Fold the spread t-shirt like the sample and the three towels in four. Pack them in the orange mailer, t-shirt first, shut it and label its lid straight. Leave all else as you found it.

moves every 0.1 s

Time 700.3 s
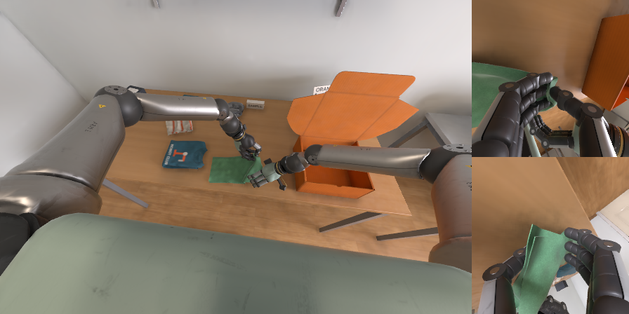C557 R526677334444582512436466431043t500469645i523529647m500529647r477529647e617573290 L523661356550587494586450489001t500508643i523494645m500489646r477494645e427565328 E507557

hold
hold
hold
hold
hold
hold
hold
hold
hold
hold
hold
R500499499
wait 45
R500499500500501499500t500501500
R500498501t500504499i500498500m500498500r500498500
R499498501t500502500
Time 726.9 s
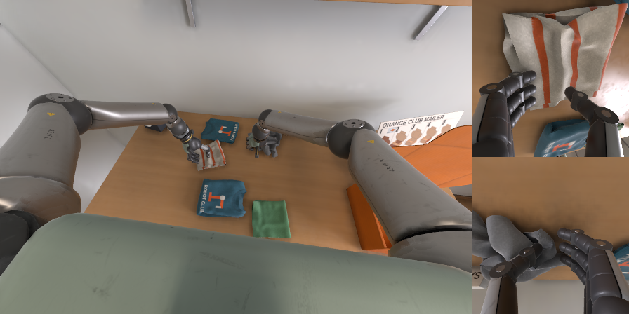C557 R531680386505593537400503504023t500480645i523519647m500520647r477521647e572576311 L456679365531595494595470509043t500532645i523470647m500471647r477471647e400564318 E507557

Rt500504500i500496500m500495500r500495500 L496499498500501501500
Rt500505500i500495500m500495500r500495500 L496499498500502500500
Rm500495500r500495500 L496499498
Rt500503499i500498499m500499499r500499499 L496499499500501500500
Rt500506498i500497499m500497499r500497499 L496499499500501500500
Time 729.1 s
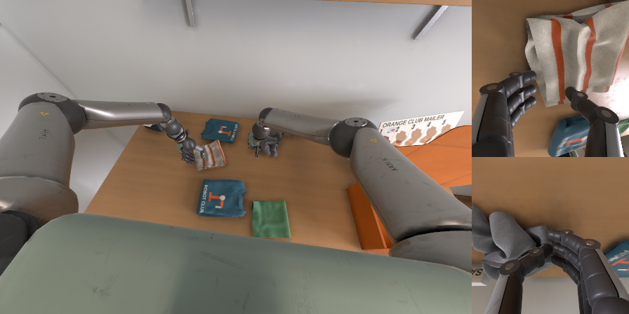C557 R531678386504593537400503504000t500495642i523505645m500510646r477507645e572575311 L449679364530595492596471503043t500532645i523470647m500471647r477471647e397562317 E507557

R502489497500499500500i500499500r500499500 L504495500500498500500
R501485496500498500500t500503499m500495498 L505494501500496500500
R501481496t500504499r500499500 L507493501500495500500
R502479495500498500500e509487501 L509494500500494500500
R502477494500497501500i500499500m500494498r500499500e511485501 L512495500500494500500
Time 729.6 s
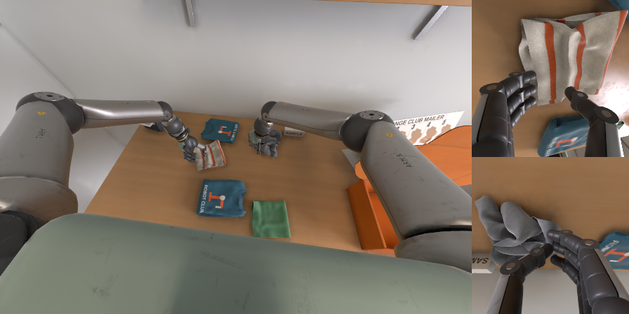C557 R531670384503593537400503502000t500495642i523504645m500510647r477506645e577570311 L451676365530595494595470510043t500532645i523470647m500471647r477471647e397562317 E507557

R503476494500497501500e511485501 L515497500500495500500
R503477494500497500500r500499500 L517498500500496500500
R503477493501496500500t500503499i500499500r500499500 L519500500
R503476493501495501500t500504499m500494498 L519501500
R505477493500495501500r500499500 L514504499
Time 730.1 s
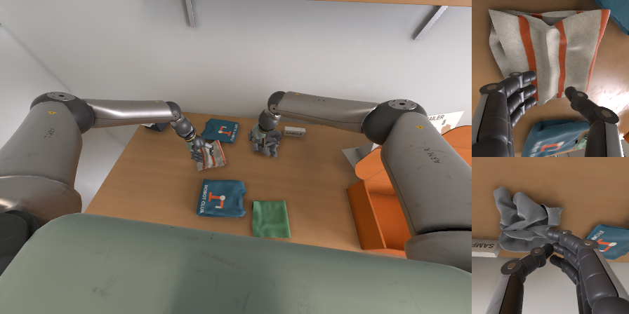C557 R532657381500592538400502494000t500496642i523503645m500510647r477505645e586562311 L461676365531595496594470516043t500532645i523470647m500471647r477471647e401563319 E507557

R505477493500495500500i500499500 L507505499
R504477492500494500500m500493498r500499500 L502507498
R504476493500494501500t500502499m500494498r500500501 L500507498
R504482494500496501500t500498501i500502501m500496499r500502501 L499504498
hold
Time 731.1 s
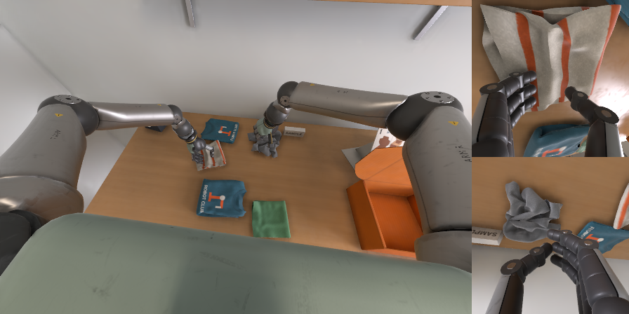C557 R534647378495592539401501485000t500495644i523504646m500509647r477506646e594556308 L460680365531595495594470514043t500532645i523471647m500471647r477471647e402565319 E507557

R498508498t500497501i500503500r500502500 L494499498
R498510498502501500500t500492501i500507500m500503499r500506500 L494499498500502500500
R499511498503502500500t500496501i500504501m500500499r500503501 L493499498500502500500
R498511497503502501500t500494501i500506501m500503500r500505501 L493499498500502500500
R498510498503501501500t500497500i500502500r500502500 L493499498500502500500
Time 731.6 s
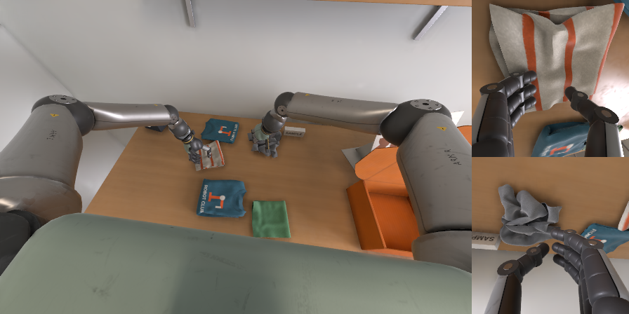C557 R532653378496590543401501488004t500489645i523511647m500510646r477511647e593560308 L457680365531595494595470510043t500532645i523471647m500471647r477471647e400565318 E507557

R499510498503501500500t500494500i500505500m500505500r500505500 L494499498500502500500
R498511497503501500500t500498500i500501500m500501500r500501500 L494499498500502500500
R498511497503501500500t500496500i500504500m500504500r500504500 L494499498500502500500
R498511498503501500500t500498500i500502500m500502500r500502500 L493499498500502501500
R498511498502502500500t500495500i500505500m500505500r500505500 L494499498500502501500
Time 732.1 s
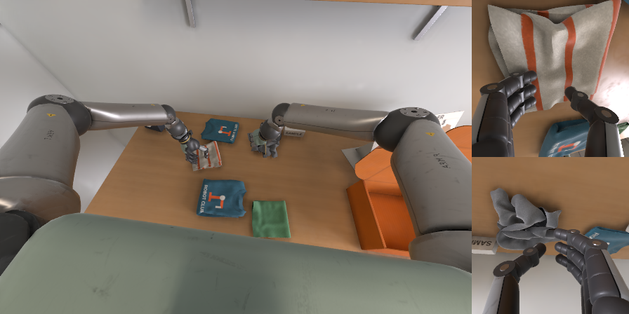C557 R531658377497588548401502489012t500484645i523514646m500514647r477514646e593565308 L453680364530595493595470507043t500532645i523471647m500471647r477471647e399564318 E507557

R498511498502502501500t500498500i500502500m500502500r500502500 L494499499500502500500i500499500
R498511498503501501500t500495500i500504500m500504500r500504500 L494499499500502500500
R498511497503501500500t500498500i500502500m500502500r500501500 L494499498500502500500
R498509498503501500500t500495500i500505500m500505500r500505500 L494499498500502500500
R498508498t500498500i500502500m500502500r500502500 L493499498500502500500
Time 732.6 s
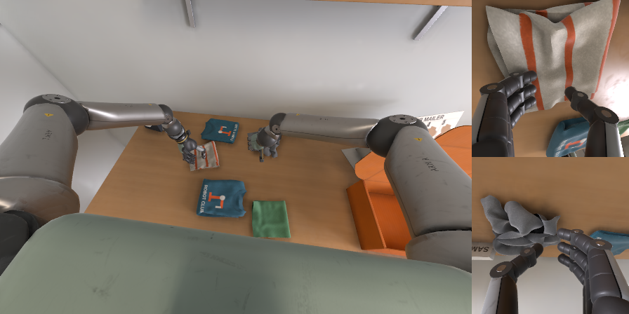C557 R530665377498585552400502492023t500479645i523519646m500519647r477519647e591569307 L449680364530595492595470503043t500532645i523471646m500471647r477471647e398564317 E507557

R499507498502501500500t500495500i500504500m500504500r500505500 L493499498500502500500
R499505498t500493500i500507500m500507500r500507500e496502501 L494499498500502500500
Rt500491500i500509500m500509500r500509500 L497499498i500498500
hold
hold
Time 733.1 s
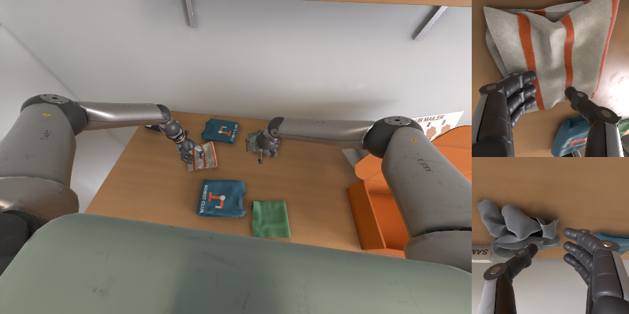C557 R529667377498585553400502493040t500471645i523528646m500528647r477528647e591570307 L447680364530595491595470501043t500532645i523471646m500471647r477471647e397563317 E507557

hold
Li500499501
R501499499
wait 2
R501499499
hold
Li500499500
hold
R501499498501501501500 L499499499
R500499496502503502500 L496499499500501500500
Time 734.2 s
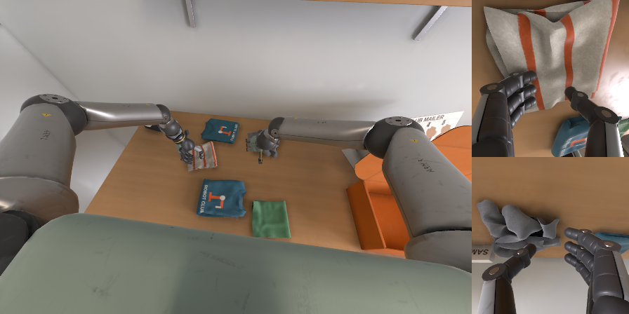C557 R530667377498584554400501495042t500469645i523529646m500529647r477529647e591571307 L447680364530595491595470501043t500532645i523471647m500471647r477471647e397563317 E507557

R499499494503505504500 L494499499
R499500494504507505500 L494499498500501500500
R498501493505508506500r500499500 L494499498
R498502492505509507500 L494499498500501500500
R498502493506510507500 L494499498500501500500
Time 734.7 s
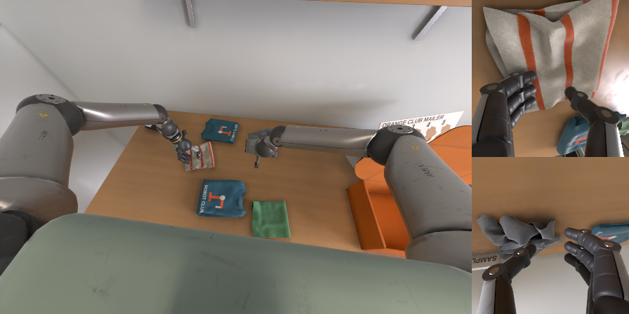C557 R528668374498579561401491509042t500469645i523529646m500529647r477529647e594575305 L443680364530595491595470499043t500532645i523471647m500471647r477471647e396563316 E507557

R498502494506510507500 L494499499500501500500
R497502495506510507500t500501500i500499500m500499500 L494499499500501500500
R498503495506510507500 L494499499
R498504496506510507500 L494499499500501500500
R498504497506510507500e497508498 L494499499
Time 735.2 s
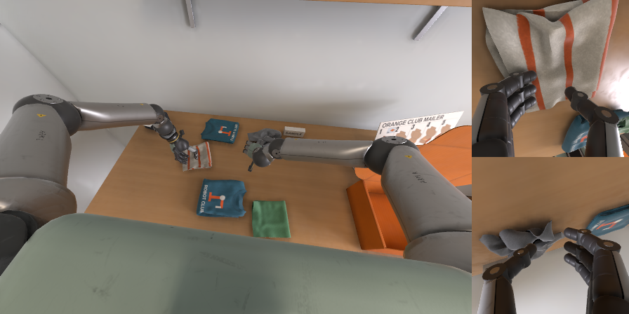C557 R527670372501572569406476526041t500470645i523529646m500529647r477529647e595581302 L439680364530595490595470497043t500532645i523471647m500471647r477471647e395562316 E507557

R498504497506510507500e495507499 L494499498500501501500
R498505497506510507500 L494499498
R498505498506510507500 L494499498500501500500
R498505498506509507500 L494499499
R498505498506509507500 L494499499500501500500
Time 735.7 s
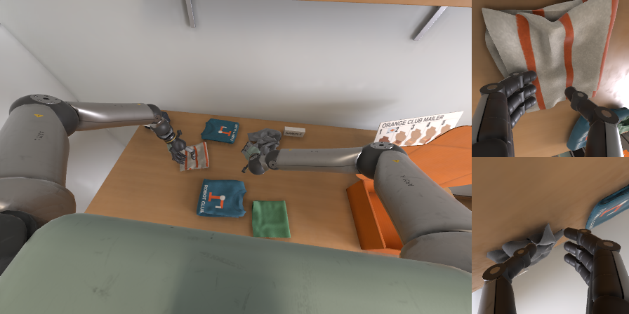C557 R526673371505564576417461539041t500470645i523528646m500528647r477529647e593585301 L436680364529595489595470496043t500532645i523471647m500471647r477471647e394562315 E507557

R498505499506510507500 L494499498500502500500
R498505500506509506500 L494499498i500498500
R498506500505507505500 L494499499
R498507502503505504500 L494499499500501500500
R499508505 L494498499
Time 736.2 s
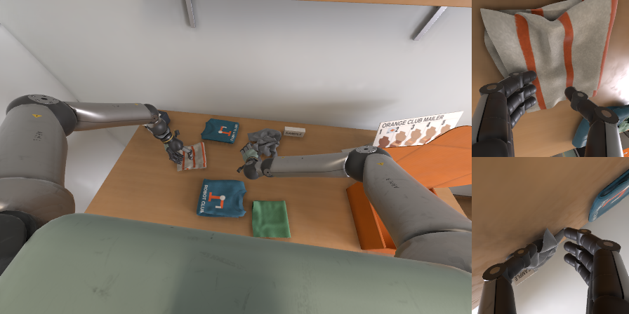C557 R524676372510559580426450546041t500470645i523528646m500528647r477529647e587590301 L432680363529595489595470494043t500532645i523471646m500471647r477471647e394562315 E507557

R500508507 L494499499500501500500
R500506508 L494499498
R500504509 L495499498500501500500
R501502510 L494499498
R502500510t500502500m500499500r500499500 L494499499500501501500i500499500
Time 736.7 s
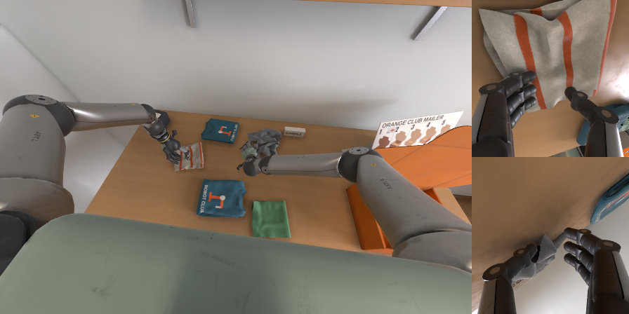C557 R524680378510559580427450546041t500470645i523528646m500528647r477529647e584591301 L428680363529595488595470492043t500532645i523470646m500471647r477471647e393562314 E507557

R502499511t500505499i500498500m500497500r500497500 L494499499
R502499510t500501500i500500501m500499500r500499500 L495499498500501500500
R503498509t500504500i500498500m500498500r500498500 L494499498500501500500
R502497507t500499500i500499500m500501500r500499500e496498503 L494498499500501500500
R502498506m500501500r500499500 L494498499500501500500i500499501
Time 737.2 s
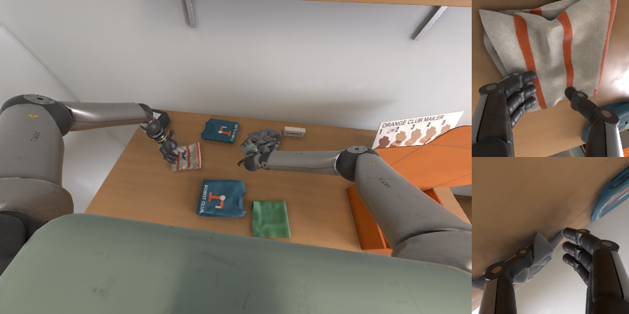C557 R525679384510559580426450546036t500473645i523527647m500527647r477526647e582591302 L425680363528595488595470490043t500532645i523470646m500471647r477471647e392561314 E507557

R502499503m500501500r500501500 L496499498500501500500
Rr500501500 L499499498i500501500
Rm500499500
hold
hold
Rt500502500i500497500m500497500r500497500 L500494499
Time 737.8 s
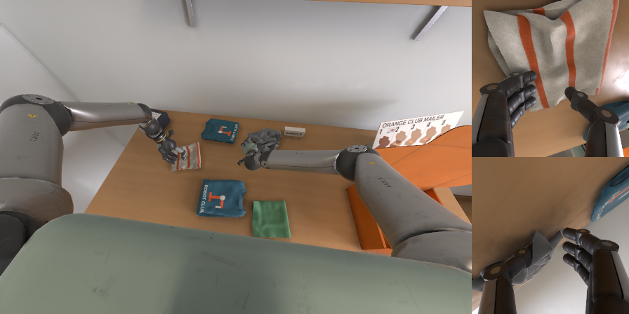C557 R525679384510559580426450546037t500472645i523527647m500527647r477527647e582591302 L424680363528595487595470490043t500532645i523471646m500471647r477471647e392561313 E507557

R502499498t500503500i500498500m500498500r500498500 L500489499
Rt500501500m500499500r500499500 L501484499
R502499498t500503500i500497500m500496500r500497500 L501481499
R502499498t500504500i500495500m500495500r500495500 L500480498500499499500
R502499498i500495500m500495500 L500481499499497498500
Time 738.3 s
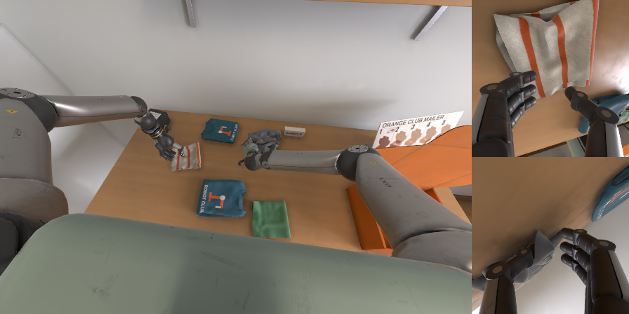C557 R526679384510559580426450546029t500475645i523522647m500522647r477522647e583590302 L423671363529595488595469491043t500532645i523471646m500471647r477471647e389556312 E507557

R502500498t500504500i500495500m500495500r500495500 L501483498498494497500
R502500498t500504500i500495500m500495500r500495500 L502484498498493497500
Rt500504500i500495500m500495500r500495500 L501485496498493497500
R502499498t500504500i500495500m500495500r500495500 L502486496498493496500
Rt500504500i500495500m500496500r500495500 L502486496498492496500
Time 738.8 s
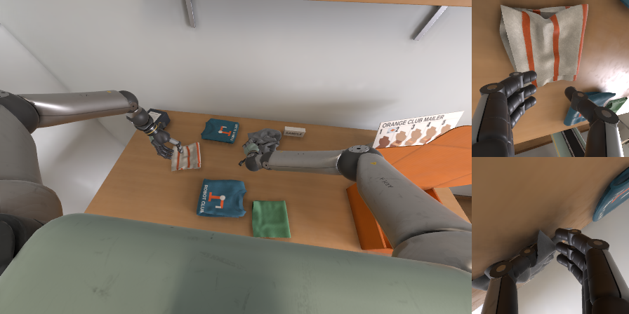C557 R527680383510559580426450546017t500481644i523515647m500515647r477516647e583590302 L424663362537592489593463505043t500532645i523471646m500471647r477471647e384554308 E507557

R502500498t500504500i500495500m500495500r500495500 L502486495498492496500i500499500
R502500498t500504500i500496500m500496500r500495500 L502487495498493496500
R502499498t500504500i500495500m500495500r500495500 L503488494498493497500
R502499498t500504500i500495500m500495500r500495500 L503489494498493497500
R502500498t500504501i500495500m500495500r500495500 L504489494498493496500
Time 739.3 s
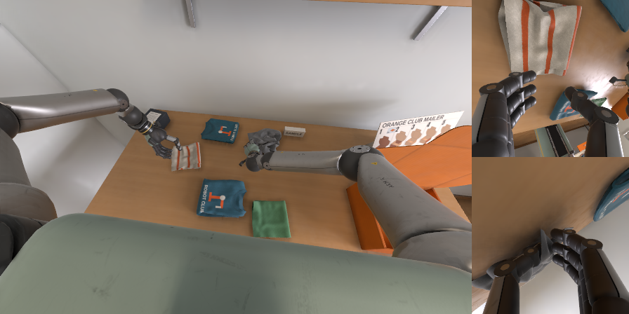C557 R527680383510559580426450546005t500486645i523509647m500509647r477509647e584590302 L425657360544589491589458519043t500532645i523470646m500471647r477471647e378552302 E507557

R502499498t500504501i500495500m500495500r500495500 L504489493498492496500
Rt500504500i500495500m500495500r500495500 L503489492498492496500m500499500r500499500
R501498499t500505500i500494500m500494500r500495500 L504490493498493496500
R501497499t500506500i500495500r500495500 L504490493498493496500
R501493499m500494499 L504490493498493497500
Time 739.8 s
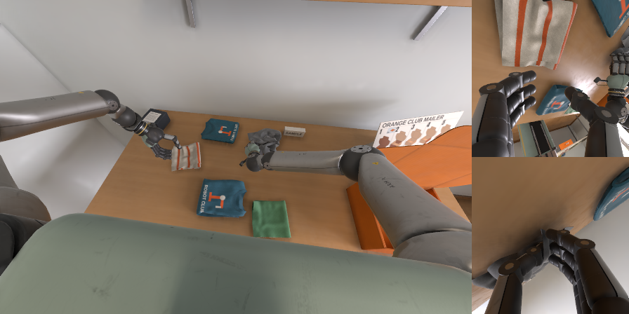C557 R528679383510559580426450546000t500489646i523502647m500506649r477502647e585590302 L427652357552585494582452533044t500532645i523470646m500470647r477470647e373552295 E507557

R501489498t500505498i500498499m500495498r500498499 L504490493498493497500
R500485497t500509496i500496498m500491496r500496498 L505490492498493496500
R501483497500499499500t500512494i500494497m500489495r500495497 L505490492498492496500t500501500i500499500
R501483497499496497500t500513494m500488495r500495498 L505490493497493496500
R501484497499493495500 L505491493496494496500
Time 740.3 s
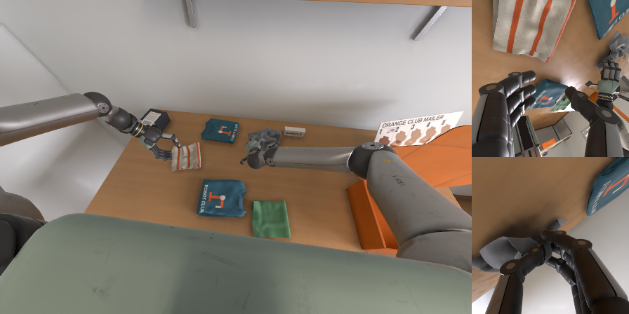C557 R528671382509559580423453543000t500491645i523496644m500507649r477496644e589587302 L430647354558581498573449546045t500532645i523470646m500470647r477470647e368552289 E507557

R501485497498489493500e509482505 L506491493495494496500
R502486497497487492500e508480506 L506491492495495496500
R503486497497487491500 L507490491495495496500
R502487496497487491500 L508491491495495496500m500499500r500499500
R502486497497486491500 L508491491494495495500
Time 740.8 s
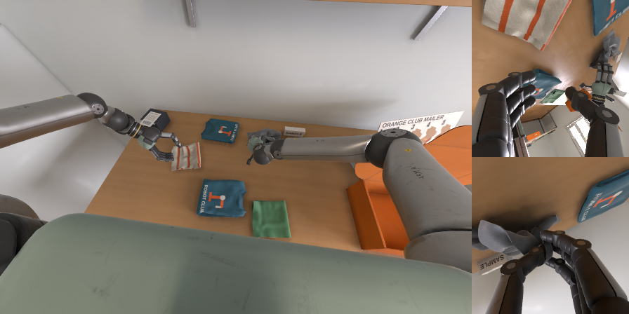C557 R528664381499563578408468525000t500492645i523495644m500508649r477495644e594577304 L433642349565576496564449558045t500532645i523470646m500470647r477470647e366552285 E507557

R502488497497486491500 L509491490494495495500
R502489497498487491500 L509491490495495496500
R503489497497487491500 L509491490495495496500t500501500i500499500
R503489497497486491500e503479504 L510492490495495496500
R503490497497486491500 L511492490495494496500
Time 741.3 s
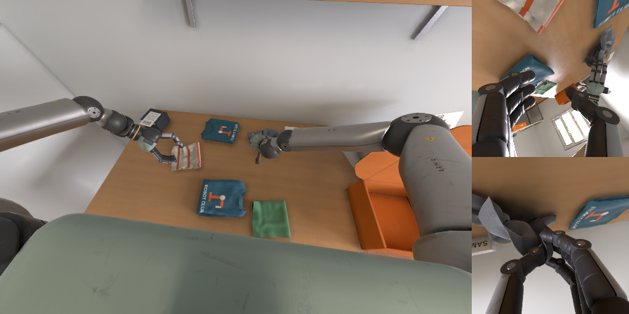C557 R528658379491568573401486501000t500492645i523495644m500508650r477495644e598566306 L438638345571571495553451569046t500533645i523469646m500469647r477469647e364553281 E507557

R503491498497487491500 L511492489495494496500
R503493497497487491500 L512492489495495496500
R502494497497487491500 L512492489495495496500
R503494498497487492500 L512493488495495495500m500499500r500499500
R503496498497487492500e497485503 L511494489495496496500
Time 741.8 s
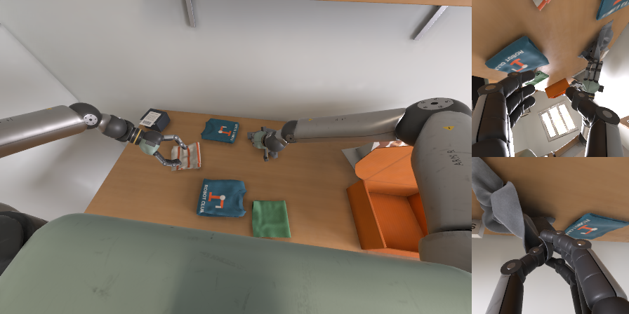C557 R529655379486573567402500479000t500493645i523495644m500508650r477495644e599558306 L443634340576565496543454578046t500533645i523469646m500469647r477469647e362553276 E507557

R503497498498489493500 L510494490495496497500
R502497499499492494500 L508494492496497497500
R502499498499494496500 L506496494498497498500
R502498499499497498500 L504498496
hold
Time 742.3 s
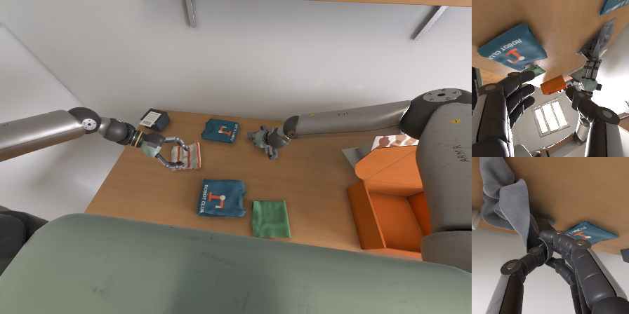C557 R530655378484577562407509465000t500493645i523495644m500508650r477495644e598553307 L447632336579562497537458583047t500533645i523469646m500468647r477468647e361553273 E507557

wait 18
Rt500509496
hold
hold
hold
hold
hold
hold
R500495499e498496501 L501494499e501494503
R500487499e498488501 L501486499e501486503
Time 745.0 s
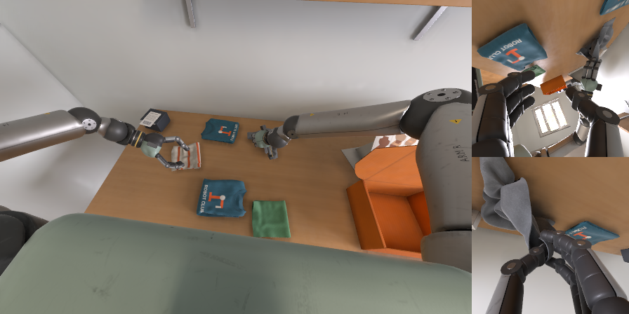C557 R530655378484577562407509465000t500493645i523495644m500508650r477495644e598553307 L447632336579562497537457583047t500533645i523469646m500468647r477468647e361553273 E507557

R501479499e499481500 L501479498e501481503
R501475498e500477500 L501475498e501478502
R501474498e500476500 L501474498e501477502
R501477499e499479501 L501477498e501478503
R501483499e498483501 L501484499e502481505
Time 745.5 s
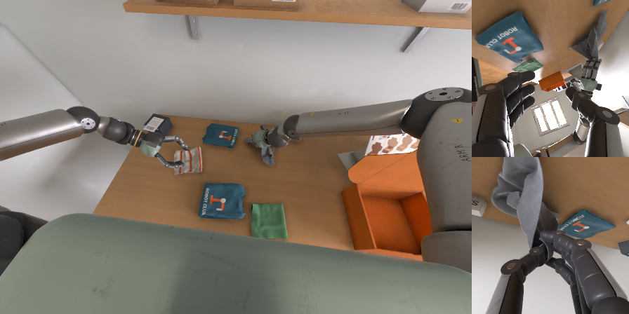C557 R530654378484577562407509465000t500493645i523495644m500508650r477495644e598553307 L447631336579562497537457583047t500533645i523469646m500468647r477468647e361553273 E507557

R501492499e498492501 L501492499
Re498498501
hold
hold
hold
